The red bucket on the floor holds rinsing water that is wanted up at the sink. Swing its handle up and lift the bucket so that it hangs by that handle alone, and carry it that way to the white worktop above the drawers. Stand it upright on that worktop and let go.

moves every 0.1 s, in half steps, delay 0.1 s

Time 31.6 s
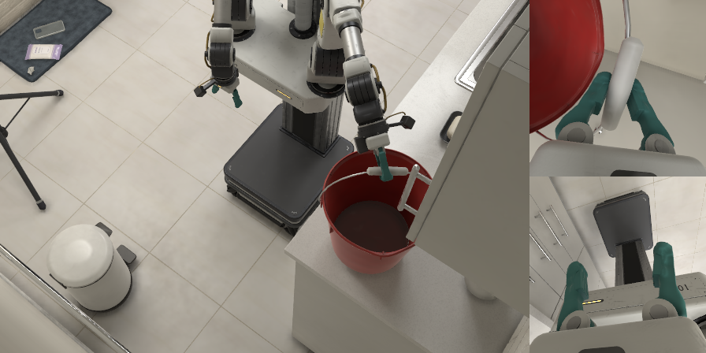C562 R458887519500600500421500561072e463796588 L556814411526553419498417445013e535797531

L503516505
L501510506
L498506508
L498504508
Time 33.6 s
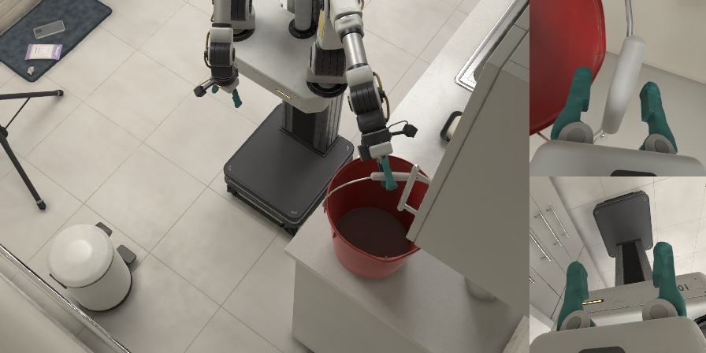C562 R458887519500600500421500561072e463797588 L557821410526553419499417445053e535797530

L494486519
L490478531
L486466538
L483454544
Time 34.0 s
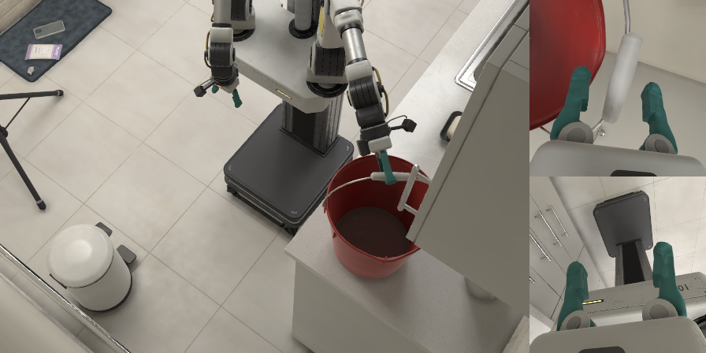C562 R458887519500600500421500561072e463796588 L557819414526553419499417445056e535796534

L483446544
L484442540
L487442534
L491448527
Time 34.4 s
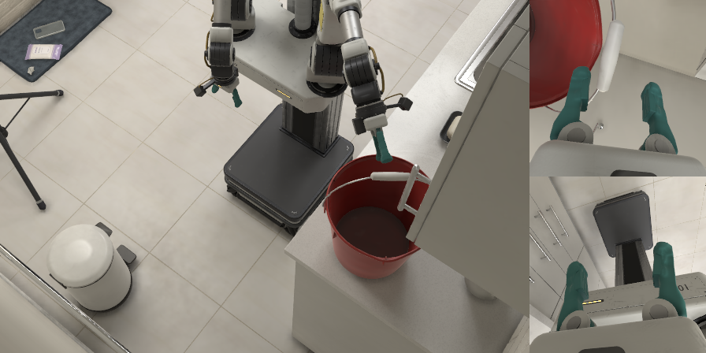C562 R458887519500600500421500561072e463796588 L554808422526553419499416445056e535796541

L494460519
L495474513
L496484507
hold
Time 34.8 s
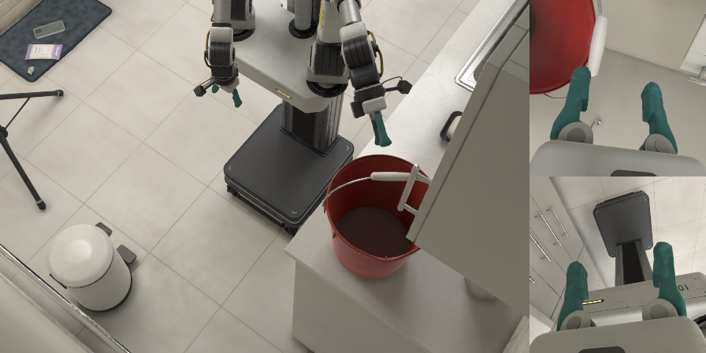C562 R458887519500600500421500561072e463796588 L552800426526553419499417445056e536797543

hold
hold
hold
hold
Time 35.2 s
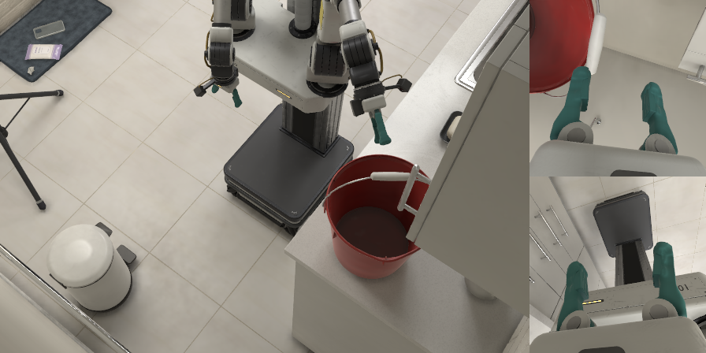C562 R458887519500600500421500561072e463796588 L552800427526553419499417445056e536797543

hold
hold
hold
hold
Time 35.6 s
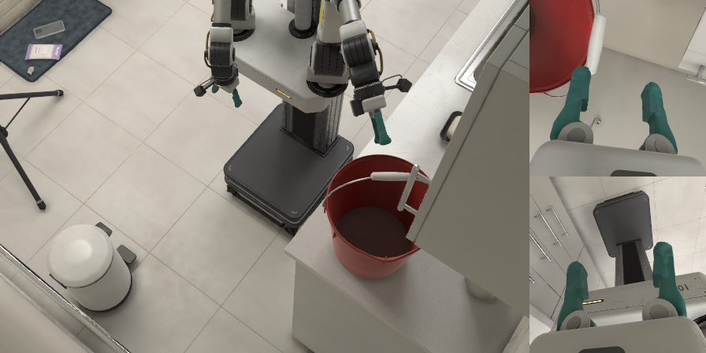C562 R458887519500600500421500561072e463796588 L552800427526553419499417445056e536797543

hold
hold
hold
hold
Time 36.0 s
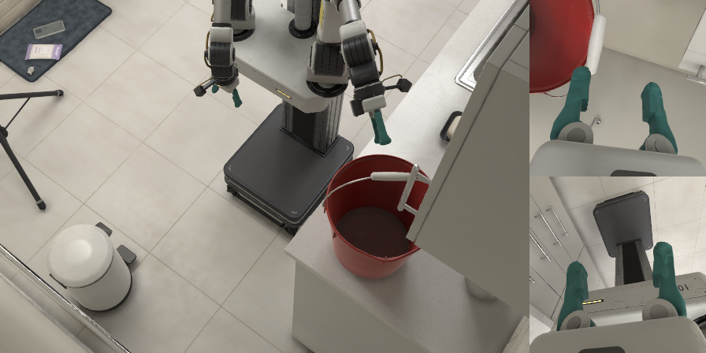C562 R458887519500600500421500561072e463796588 L552800427526553419499417445056e536797543

hold
hold
hold
hold
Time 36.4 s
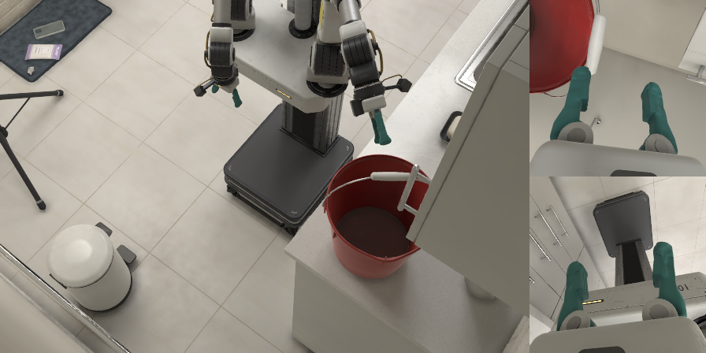C562 R458887519500600500421500561072e463796588 L552800427526553419499417445056e536797543

done
